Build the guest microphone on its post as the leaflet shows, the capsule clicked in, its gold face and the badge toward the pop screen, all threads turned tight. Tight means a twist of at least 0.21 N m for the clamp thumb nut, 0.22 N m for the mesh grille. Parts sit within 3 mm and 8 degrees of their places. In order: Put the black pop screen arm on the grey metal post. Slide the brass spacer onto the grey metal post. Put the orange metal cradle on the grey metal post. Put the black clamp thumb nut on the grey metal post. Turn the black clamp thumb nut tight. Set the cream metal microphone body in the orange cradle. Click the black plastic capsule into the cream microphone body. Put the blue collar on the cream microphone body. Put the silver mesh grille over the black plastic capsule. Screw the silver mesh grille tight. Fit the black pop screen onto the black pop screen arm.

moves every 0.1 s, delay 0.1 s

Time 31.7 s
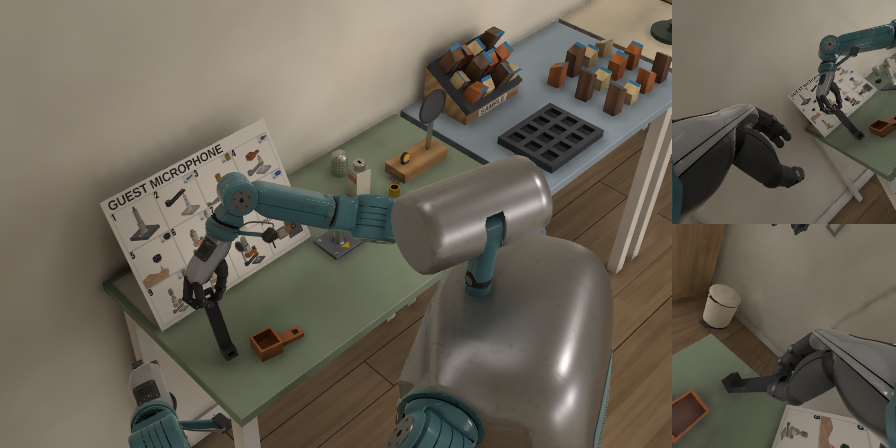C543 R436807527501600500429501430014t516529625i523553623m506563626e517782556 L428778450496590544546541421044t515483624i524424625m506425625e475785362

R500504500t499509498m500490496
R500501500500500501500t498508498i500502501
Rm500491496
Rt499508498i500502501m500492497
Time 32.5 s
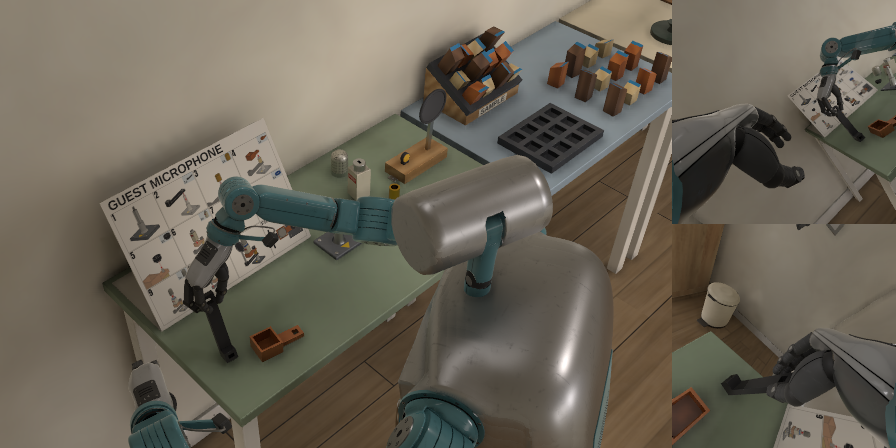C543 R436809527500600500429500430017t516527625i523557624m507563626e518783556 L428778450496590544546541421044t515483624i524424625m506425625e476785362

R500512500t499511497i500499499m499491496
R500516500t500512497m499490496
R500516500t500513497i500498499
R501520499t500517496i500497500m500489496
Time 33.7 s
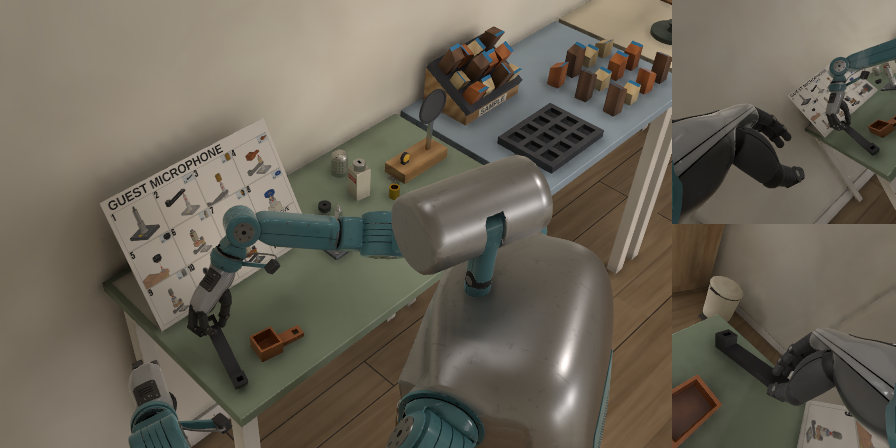C543 R436828527500600500429500430016t515528625i523554623m506564627e521790554 L428778450496590544546541421044t515483624i524424625m506425625e476785362

R500515500
R500516500t500505499m500499500
R500516501t500501500i500502501m500503501
R500516500
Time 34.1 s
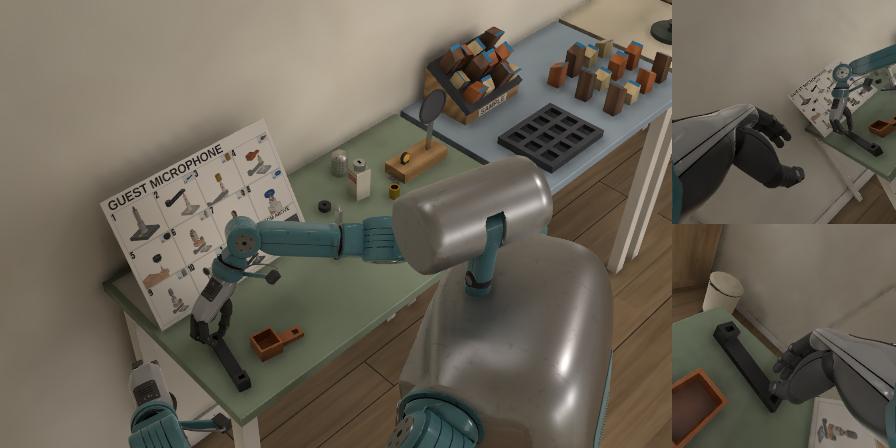C543 R436835527500600500428500430010t515533624i524559625m506558624e522792552 L428778450496590544546541421044t515483624i524424625m506425625e476785362

R500510500
Ri500501500
hold
R500500500t500496500i500504500m500504500
Rt500490500i500510500m500510500
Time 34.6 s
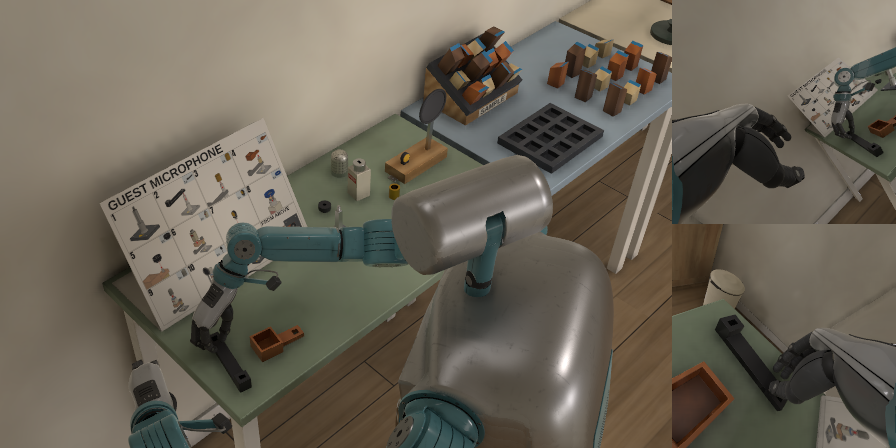C543 R436838527500600500428500430013t515533624i524561625m506561625e522793551 L428778450496590544546541421044t515483624i524424625m506425625e476785362

Rt500485500i500514500m500515500
hold
Ri500507500
hold
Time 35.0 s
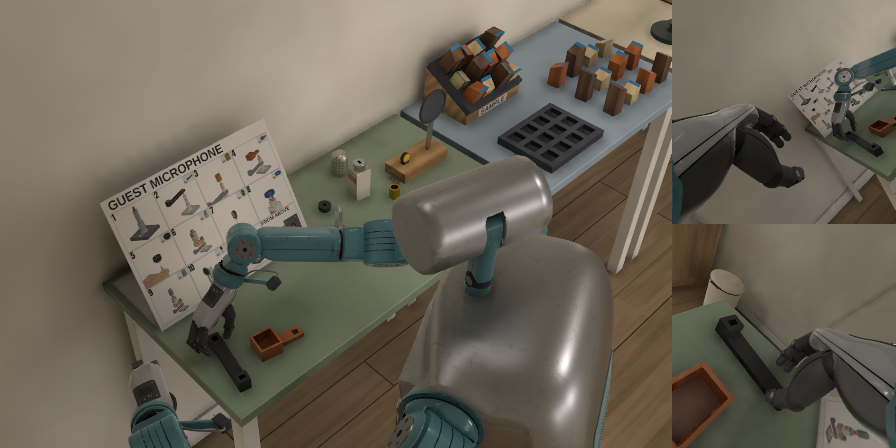C543 R436838527500600500428500430040t515519624i524575625m506575625e522793551 L428778450496590544546541421044t515483624i524424625m506425625e476785362

hold
hold
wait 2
R500491500
R500481500
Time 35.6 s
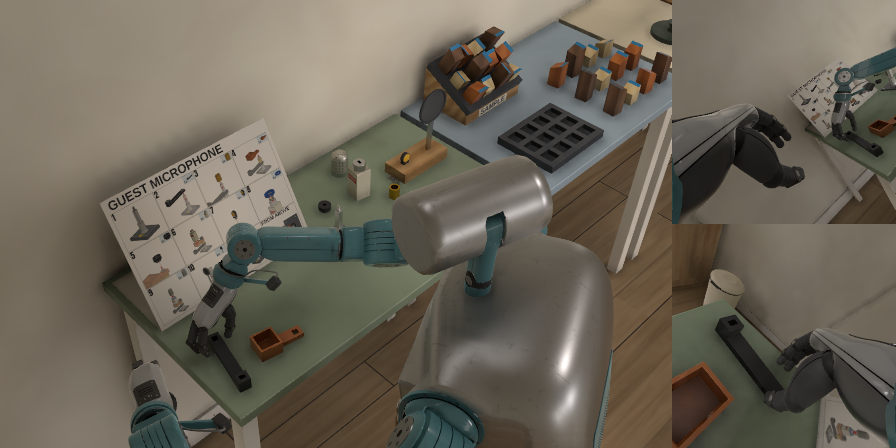C543 R436838527500600500428500430044t515517624i524576625m506576625e522793551 L428778450496590544546541421044t515483624i524424625m506425625e476785362

R501472502500501500500
R501471503
R501489502499501500500
R501510501
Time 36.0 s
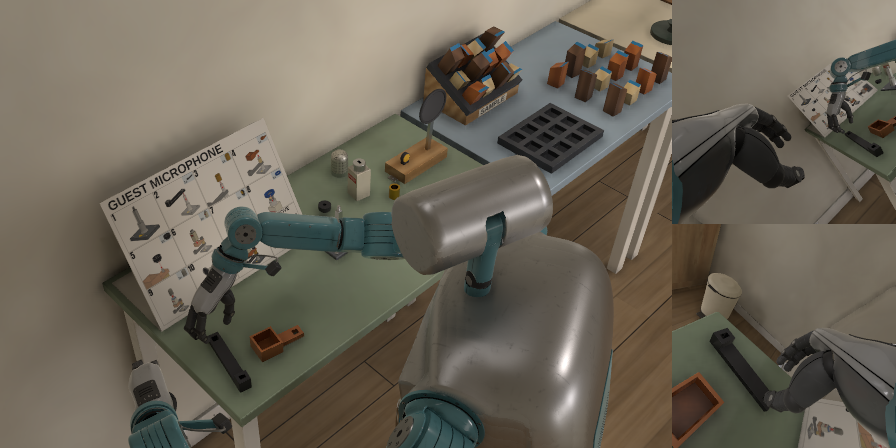C543 R437827527500600500428500431044t515517624i524576625m506576625e522791554 L428778450496590544546541421044t515483624i524424625m506425625e476785362

R500516500
R500511500
hold
hold
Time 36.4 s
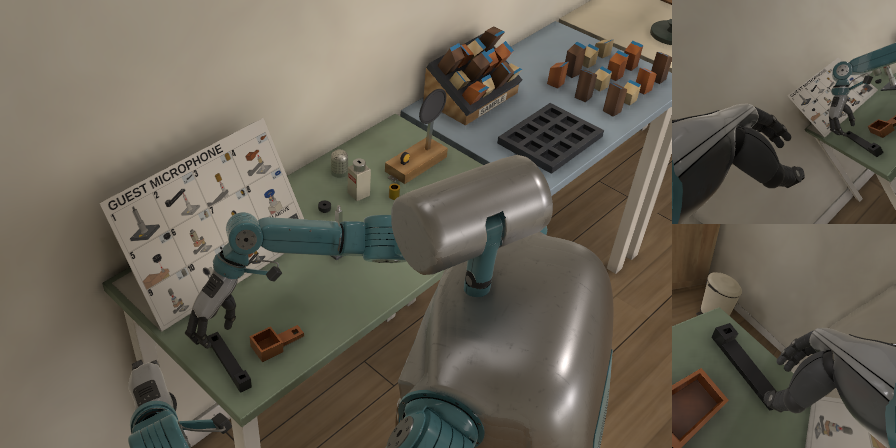C543 R437832527500600499427500431044t515517624i524576625m506576625e522792553 L428778450496590544546541421044t515483624i524424625m506425625e476785362

hold
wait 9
R500503501500504500500
R499505503500507500500
R499508504500510500500
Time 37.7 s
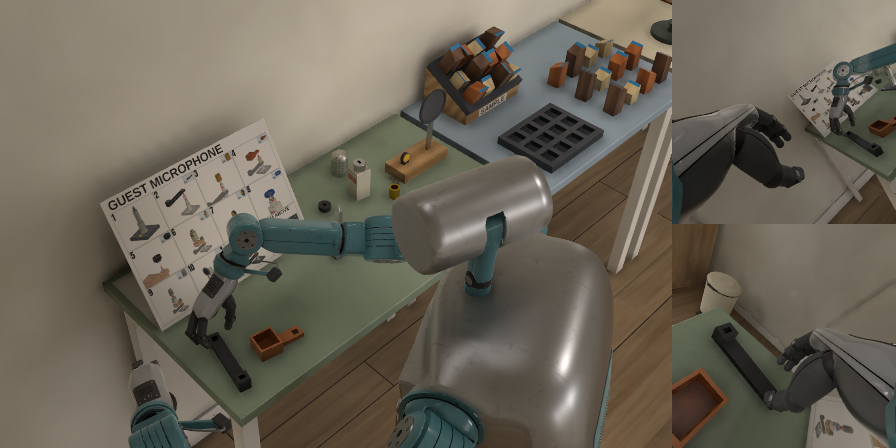C543 R437833528500600500426500433044t515517624i524576625m506576625e523793553 L428778450496590544546541421044t515483624i524424625m506425625e476785362

R499511505501513500500
R499513505501513500500
R499514504500511500500
R500515502500506500500
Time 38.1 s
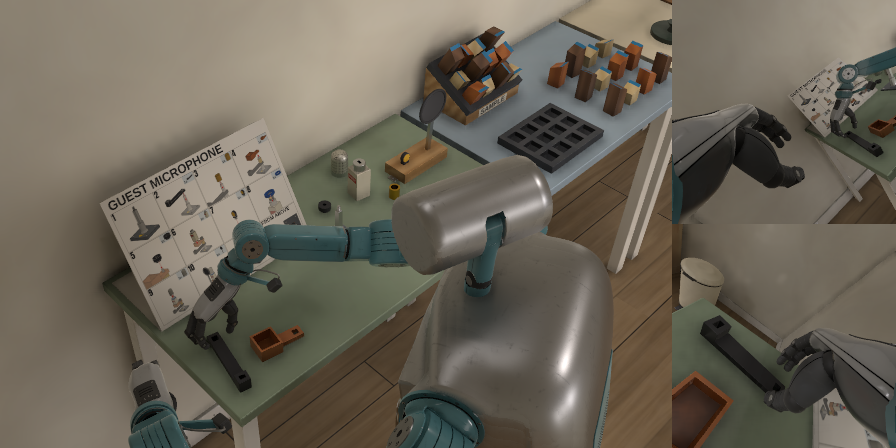C543 R436837530500600500416500446044t515517624i524576625m506576625e525796553 L428778450496590544546541421044t515483624i524424625m506425625e476785362

R500514501
R500510500
hold
hold
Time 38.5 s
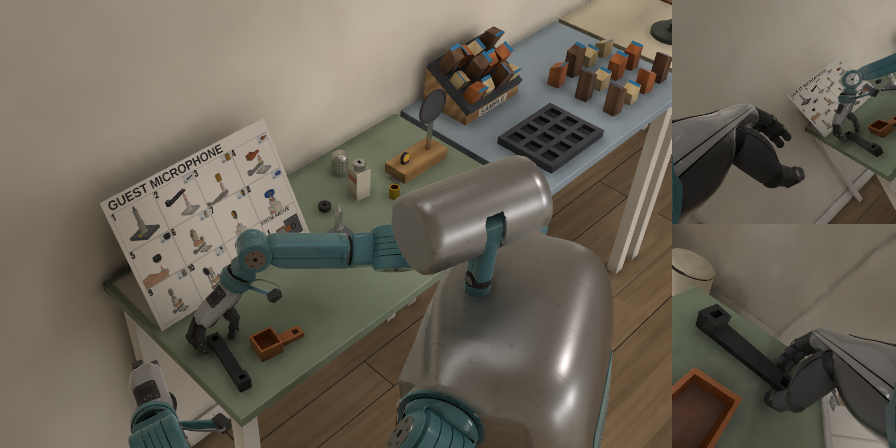C543 R436842530500600500413500451043t515517624i524576625m506576625e527798552 L428778450496590544546541421044t515483624i524424625m506425625e476785362

Rt500503500i500497500m500498500
Rt500509500i500492500m500492500
Rt500512500i500488500m500488500
Rt500511500i500488500m500488500
Rt501502500i500498500m500499500
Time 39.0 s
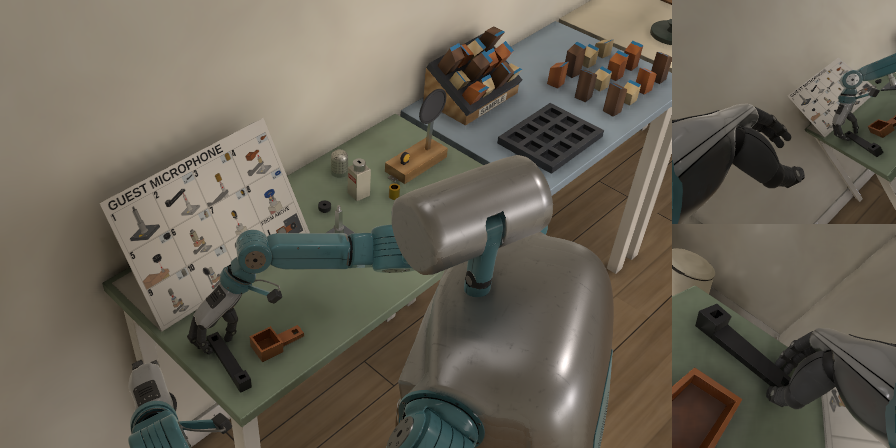C543 R436842530500600500413500451026t515526624i524568626m506567625e527798552 L428778450496590544546541421044t515483624i524424625m506425625e476785362

Rt501513496i499494498m500495497
Rt503526490i498488495m500489494
Rt504533486i498483494m499484493
Rt504530487
Rt504531487i498483494m499483493
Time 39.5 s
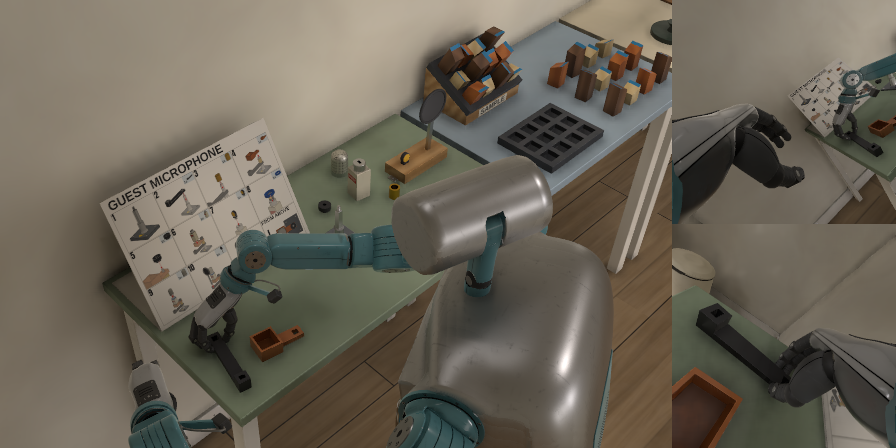C543 R436842530500600500413500451020t515531623i524565625m506566624e527798552 L428778450496590544546541421044t515483624i524424625m506425625e476785362

hold
hold
hold
hold
R501489500500499500500
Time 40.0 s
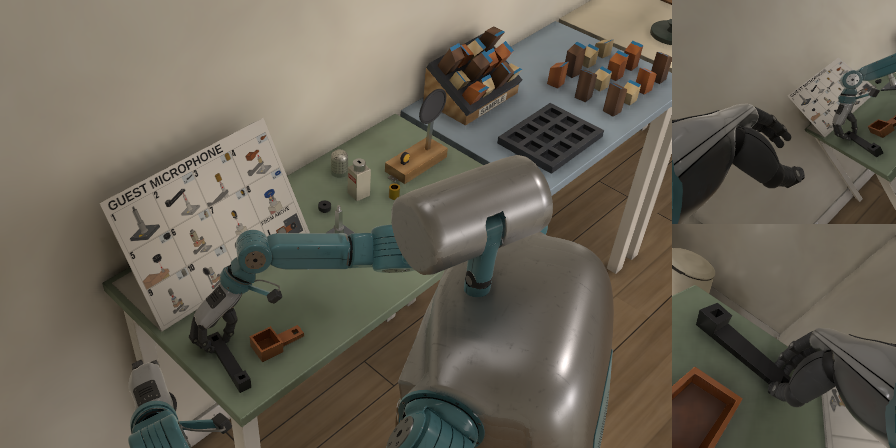C543 R436842530500600500413500451020t515530624i524565625m507565624e527798552 L428778450496590544546541421044t515483624i524424625m506425625e476785362

R503477499500497500500
R511465496500492500500
R521460493500488500500
R529458491500486500500
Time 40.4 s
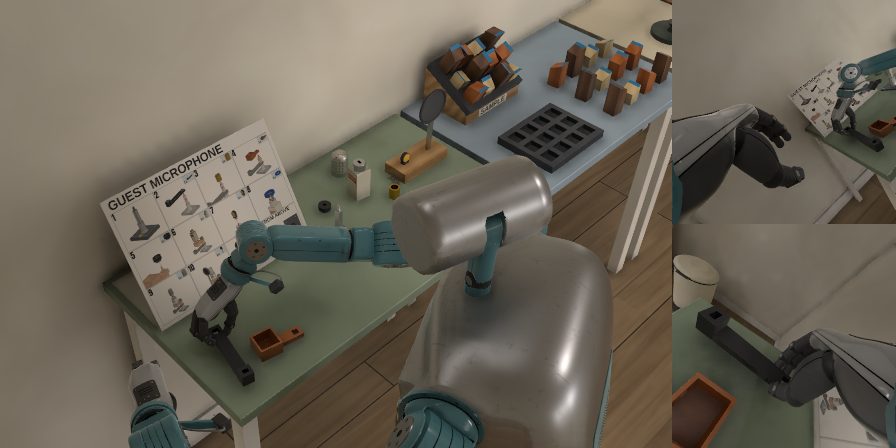C543 R438834530500600501416500446020t515530624i524565625m507565624e527796554 L428778450496590544546541421044t515483624i524424625m506425625e476785362

R534459490500485499500
R537461488499484499500
R539463487499485499500
R540467487500485499500
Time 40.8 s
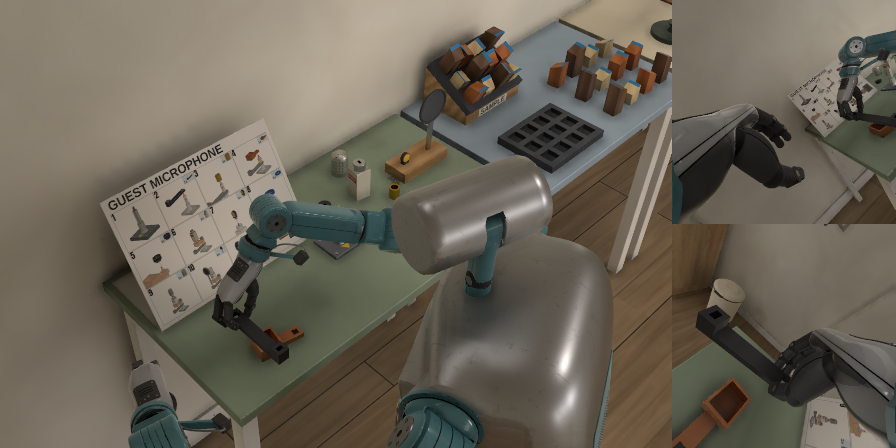C543 R452817525499600501429500429020t515530624i524565625m507565624e531794561 L428778450496590544546541421044t515483624i524424625m506425625e476785362

R537471489500486499500
R529477491499489499500
R521485493499493499500
R511492496
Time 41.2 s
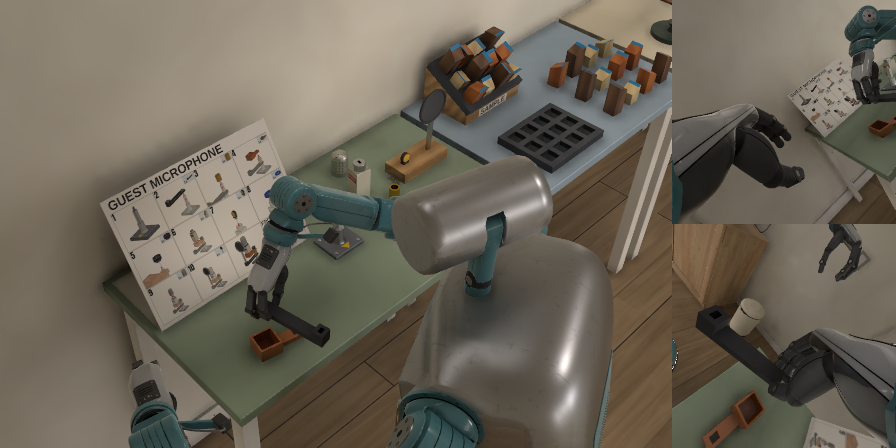C543 R467805520499600501444500417020t515530624i524565625m507565624e535791566 L428778450496590544546541421044t515483624i524424625m506425625e476785362

R504497499500499499500
hold
hold
hold
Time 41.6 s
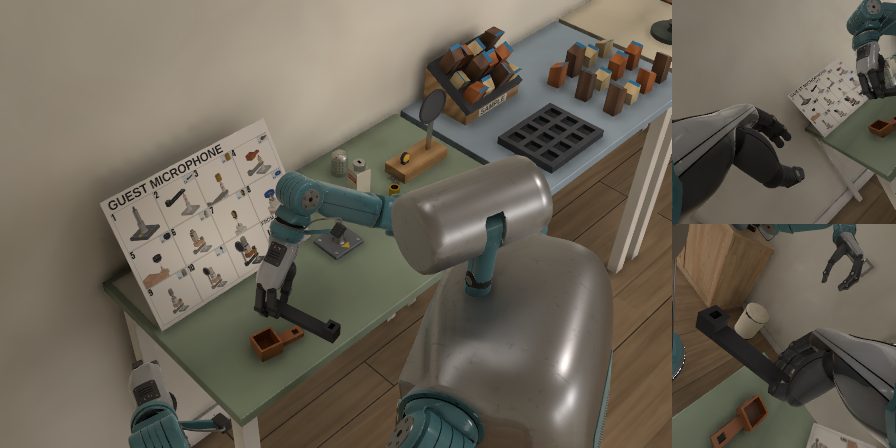C543 R470802520500600501446501416020t515530624i524565625m507565624e535791567 L428778450496590544546541421044t515483624i524424625m506425625e476785362

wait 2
B501498496
B505492485
B510484470
Rt503532486m499485494 B514476455
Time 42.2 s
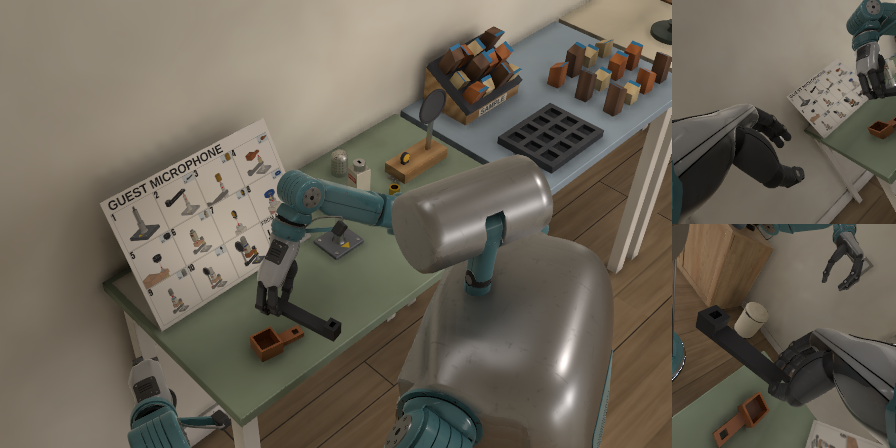C543 R471802522500600501445501417020t515530624i524565625m507565624e537791569 L427778453497590544545541421044t515483624i524424625m506425625e474785365

B518469443
B520465435
B521463432
B520463432
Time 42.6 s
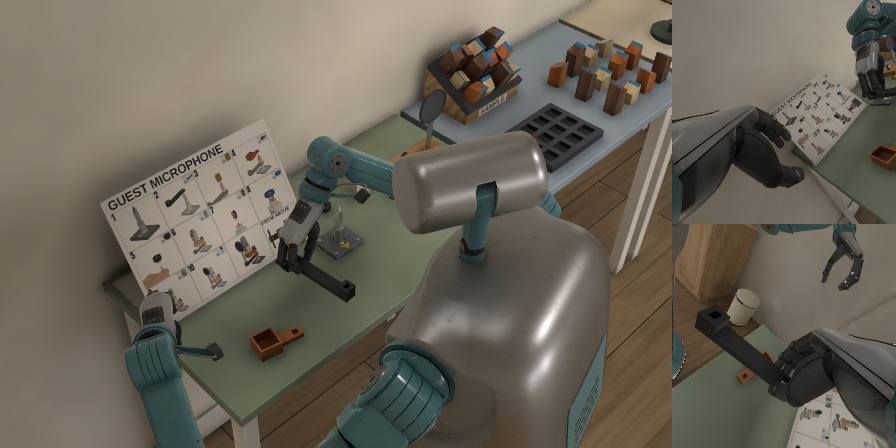C543 R482802553500600501432501427020t515530624i524565625m507565625e555791587 L428778492504590544531541414044t515483624i524424625m506425625e459785397

B519466437
B517471445
B513478457
B509485471
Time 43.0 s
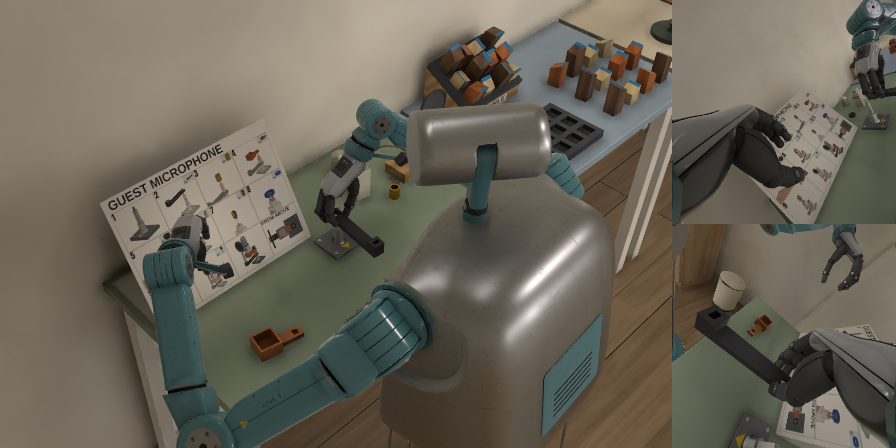C543 R502803585500600500419500442020t515530624i524565625m507565625e580791604 L437778536513590542514540410044t515483624i524424625m506425625e448785437

B504493487
hold
hold
hold
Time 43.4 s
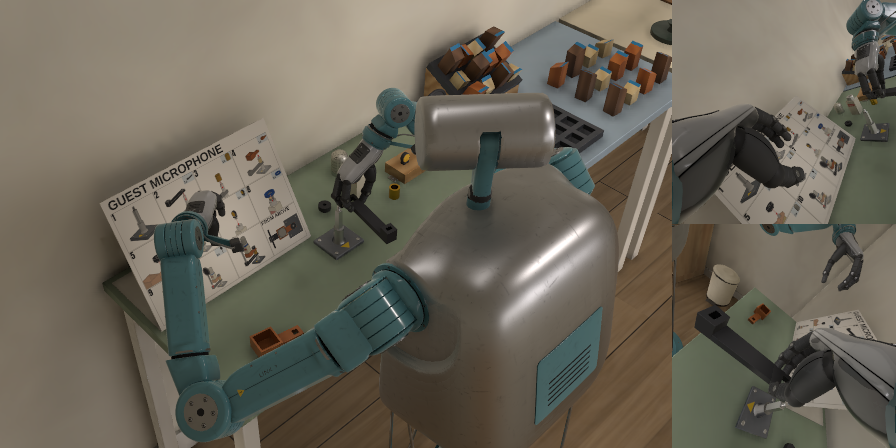C543 R508803593500600500416500446020t515530624i524565625m507565625e587791608 L441778547515590541509540409044t515483624i524424625m506425625e447785448

hold
hold
hold
R495499509499497500500
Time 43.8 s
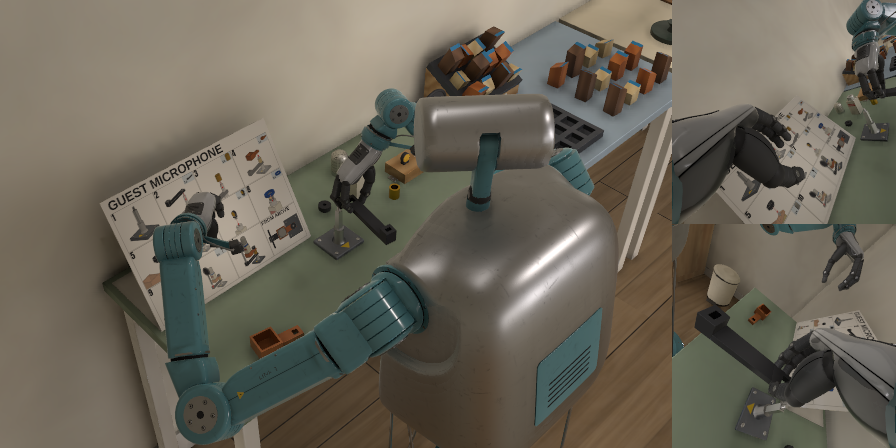C543 R508803592500600501416500446020t515530624i524565625m507565625e587791608 L440778547515590542509541409044t515483624i524424625m506425625e447785447

R489499519499493499500
R485505525499491499500
R485513525498490499500
R490519517498491499500
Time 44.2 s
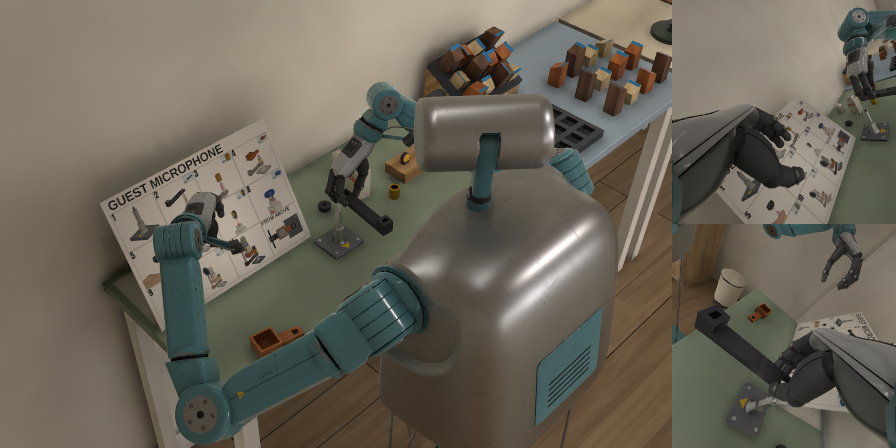C543 R504803599501600499420500439020t515530624i524565625m507565625e583788609 L440778547515590542509541409044t515483624i524424625m506425625e447785447

R496520508500494500500
R499515502
R500509500
hold
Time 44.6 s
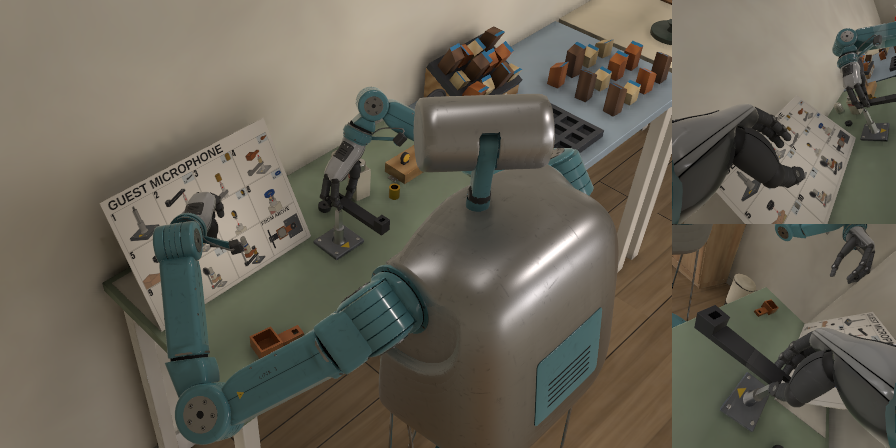C543 R502811604502600498426500432020t515530624i524565625m507565625e580788608 L440778547515590542509541409044t515483624i524424625m506425625e447785447

hold
hold
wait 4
R500500500500500499500
R499501501500501499500
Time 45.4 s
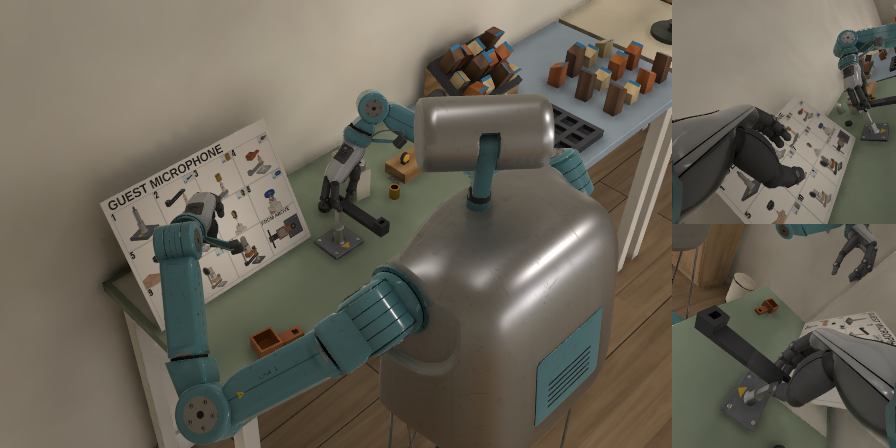C543 R502812604502600498426500432020t515530624i524565625m507565625e580789608 L440778547515590542509541409044t515483624i524424625m506425625e447785447

R499502501
R500504500
R500505500
R500506500
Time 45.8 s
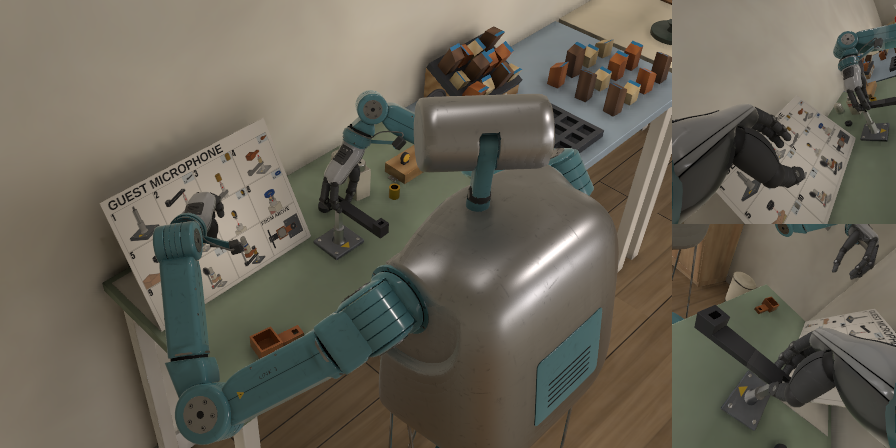C543 R501813604502600498426501433020t515530624i524565625m507565625e580789608 L440778547515590542509541409044t515483624i524424625m506425625e447785447

R500506500
R501506499
R500506499
R500506500
